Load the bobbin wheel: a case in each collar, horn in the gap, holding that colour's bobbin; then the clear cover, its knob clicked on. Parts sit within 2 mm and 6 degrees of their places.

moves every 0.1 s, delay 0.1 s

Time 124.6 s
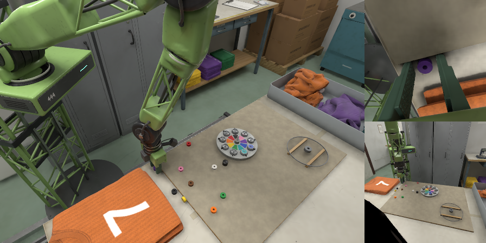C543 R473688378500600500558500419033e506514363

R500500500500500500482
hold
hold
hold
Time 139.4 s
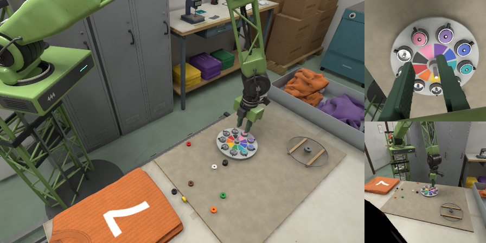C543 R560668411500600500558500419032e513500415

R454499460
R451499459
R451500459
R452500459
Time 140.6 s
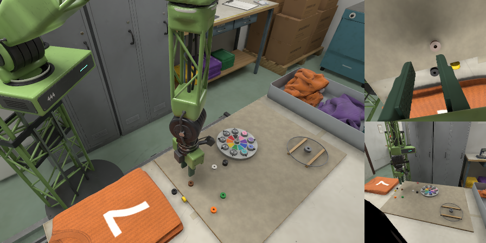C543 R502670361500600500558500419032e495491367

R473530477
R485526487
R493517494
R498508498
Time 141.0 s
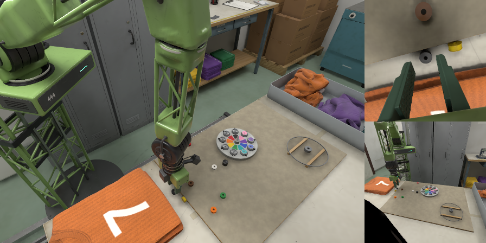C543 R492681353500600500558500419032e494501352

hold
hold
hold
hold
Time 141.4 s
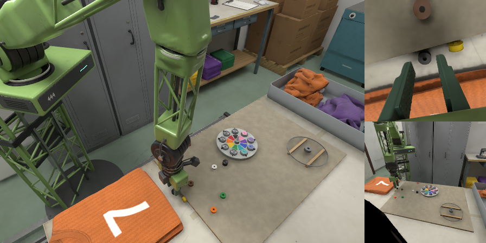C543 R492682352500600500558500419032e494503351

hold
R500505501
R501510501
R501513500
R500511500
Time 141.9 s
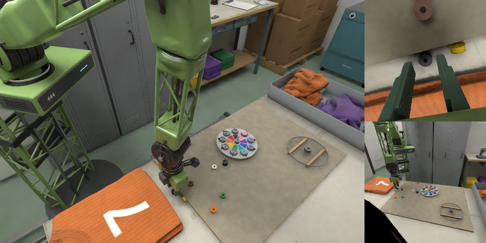C543 R492684352500600500558500419032e495505351

R500507500
R501504500
hold
hold
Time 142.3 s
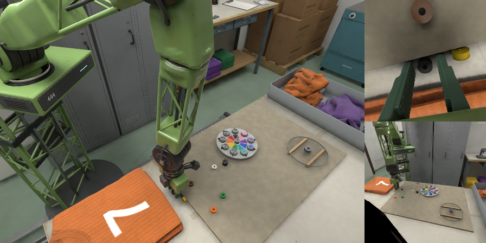C543 R492688352500600500558500419032e497509350

R500500500500500500482
hold
hold
hold
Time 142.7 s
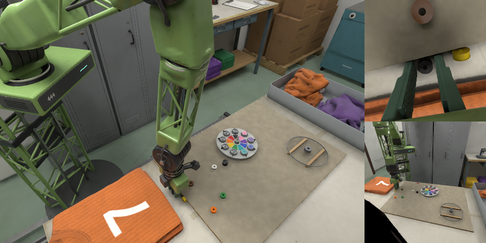C543 R492688352500600500558500419022e497509350

hold
hold
R500493500500500500495
R500483501
R504470505
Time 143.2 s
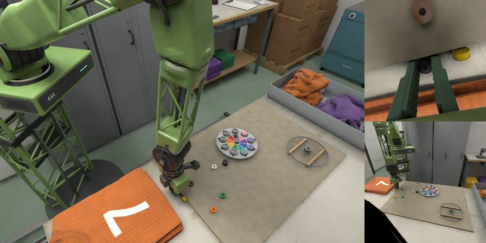C543 R492686352500600500558500419019e495506351

R509463510
R519463520
R528471529
R536483537
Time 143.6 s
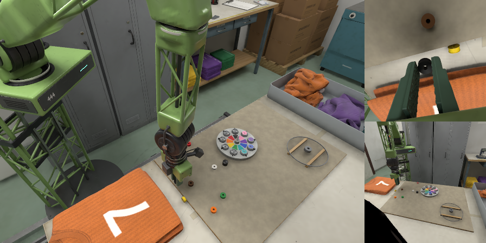C543 R498671359500600500558500419019e494491363

R540494541
R543499543
R543500544
R543500544
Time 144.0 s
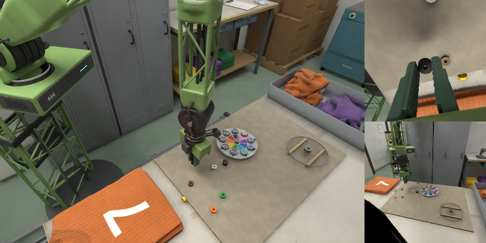C543 R512668374500600500558500419019e499490378

R543500545
R543500545
R542500544
R542500544
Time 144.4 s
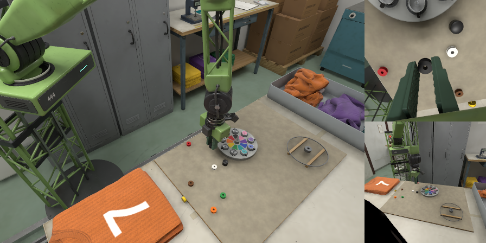C543 R531668393499600500558500419019e506492398

R542501544
R541500543
R539500540
R532501533
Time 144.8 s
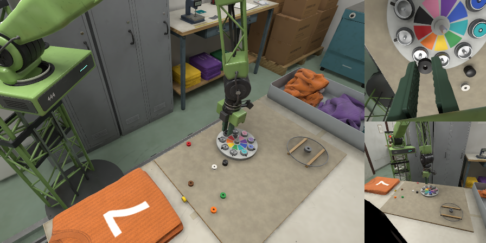C543 R551668414499600500558500419019e511497418

R523503524
R514507514
R506508506
R502506502
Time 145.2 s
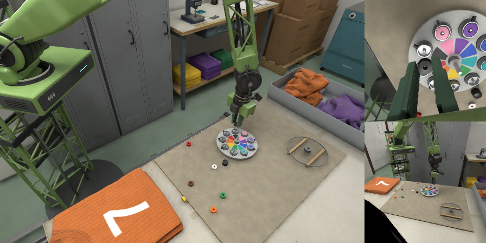C543 R559670422500600500558500419019e513500424

R500502500
hold
hold
R500507500
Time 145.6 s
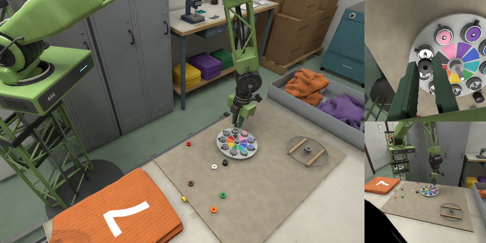C543 R559671423500600500558500419019e514502424

R500513500
R500516500
R500512500
R500508500
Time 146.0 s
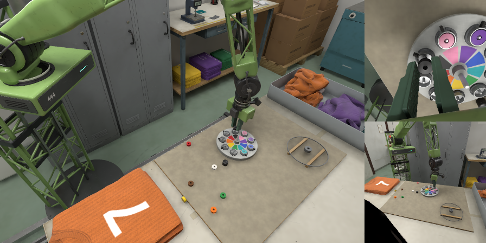C543 R559677423500600500558500419019e516506424

R500506500
R500505500
R500504500
R500503500
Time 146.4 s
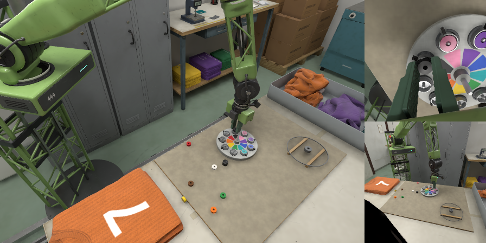C543 R559679423500600500558500419019e517508424

hold
hold
hold
R500499500500500500510
R500499500500500500506
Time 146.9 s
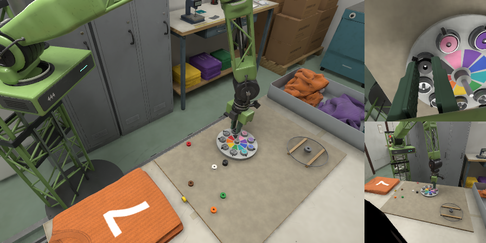C543 R559679423500600500558500419019e517509424

hold
hold
hold
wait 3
R500493500
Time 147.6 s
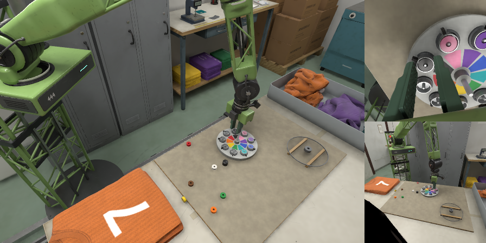C543 R559679423500600500558500419026e517508424

R499486499500500500507
R494485498
R488489497
R476493493
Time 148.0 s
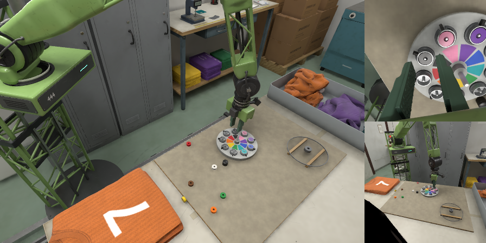C543 R558674422500600500558500419033e515503423

R464497490
R454500487
R448500485
R444499484
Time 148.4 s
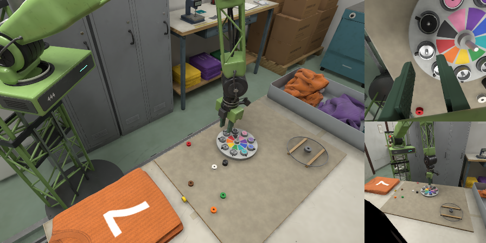C543 R544673419500600500558500419033e512499420

R443500484
R446501484
R449502486
R459507489
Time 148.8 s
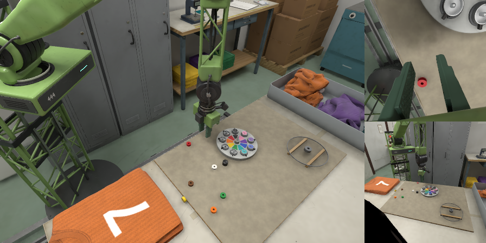C543 R521673412500600500558500419033e510495413

R470513492
R483515495
R492513498
R498508499
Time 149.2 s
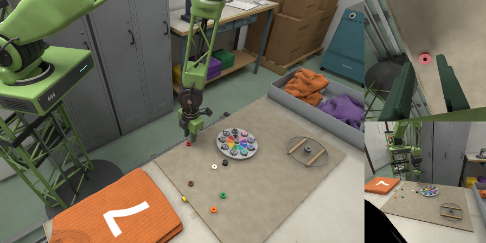C543 R507678408500600500558500419033e511499407

hold
hold
hold
R500505500
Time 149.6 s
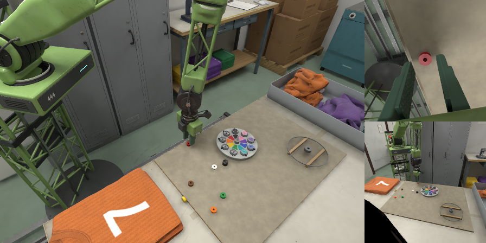C543 R507680408500600500558500419033e512501407

R499510500
R500512500
R500511500
R500507500
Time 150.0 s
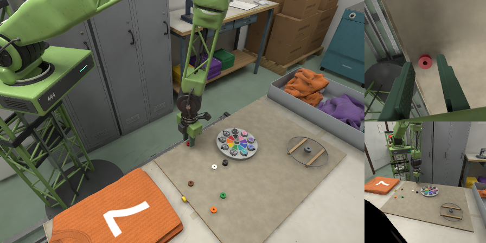C543 R507683408500600500558500419033e514504407

R500504500
hold
R499501500500500500482
hold
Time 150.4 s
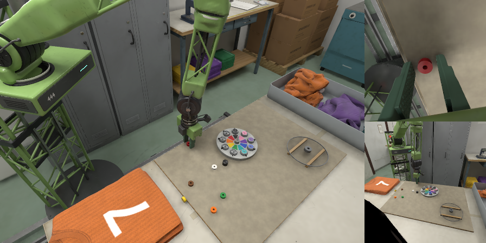C543 R507685408500600500558500419033e515506407

R500500500
hold
hold
hold
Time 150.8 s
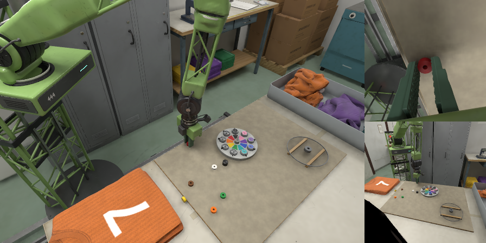C543 R507685408500600500558500419019e515506407

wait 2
R500493500
R501484500
R505471502
R513464504
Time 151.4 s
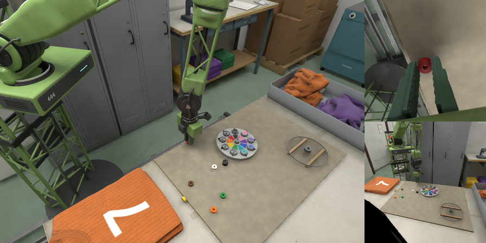C543 R507681408500600500558500419019e513503407

R526468507
R538479510
R549490514
R555496515
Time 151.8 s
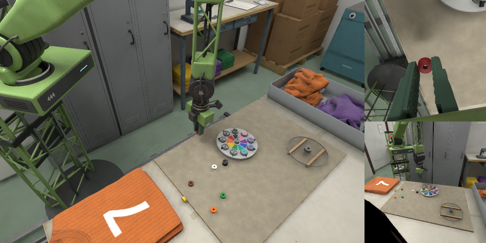C543 R522669412499600500558500419019e507491414

R556500515
R554501515
R544501512
R532502509
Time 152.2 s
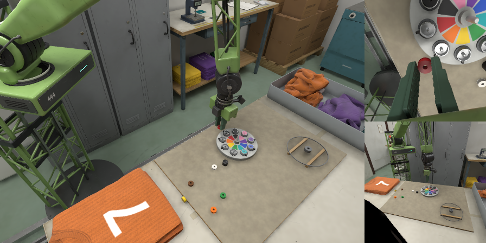C543 R542669418499600500558500419019e510494419

R518506505
R508508502
R503506500
R500503500
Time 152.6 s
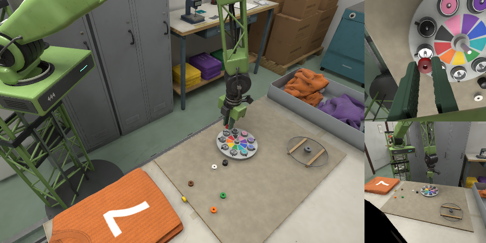C543 R549671420500600500558500419019e512498421

hold
hold
R500507500
R499513500
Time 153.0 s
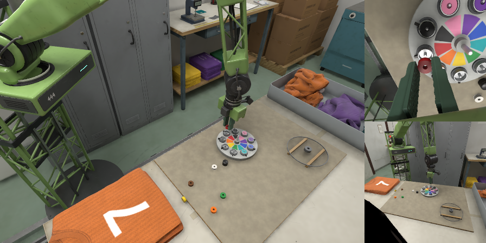C543 R549671420500600500558500419019e512498421

R499515500
R500512500
R500509500
R500507500
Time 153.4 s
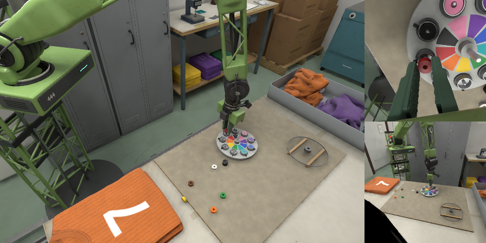C543 R549677420500600500558500419019e515503421

R500504500
R500504500
hold
hold
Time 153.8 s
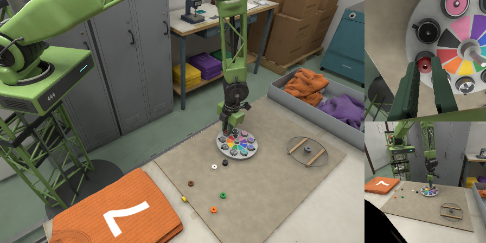C543 R549679420500600500558500419018e516505421

hold
hold
R500500500500500500510
R500499500500500500507
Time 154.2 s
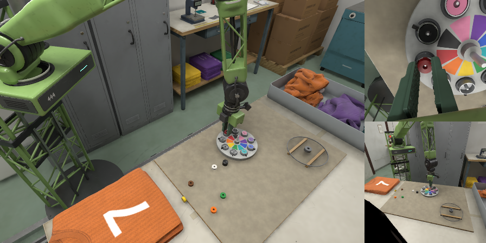C543 R549679420500600500558500419018e516505421

hold
hold
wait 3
R500492500
R500485499500500500507
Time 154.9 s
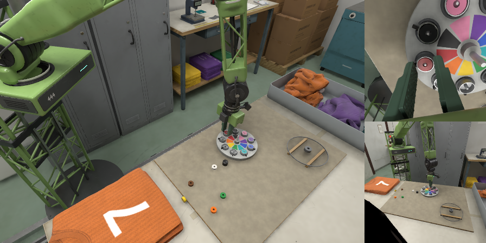C543 R549679420500600500558500419025e515504421

R498484493
R496490485
R492495471
R488498459
